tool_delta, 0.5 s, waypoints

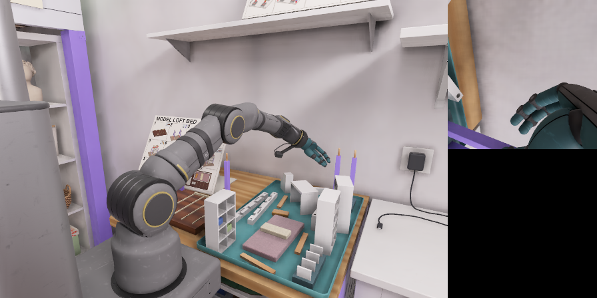R 351 299 913, 62 66 -41, 55 0 83, 25, tips 12 21 105, 21 58 105, 5 58 105. Base. Camera 438, 0 26 97, 100 2 0

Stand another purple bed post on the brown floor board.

R507505560500501499501t500500500m500500500 B500500500
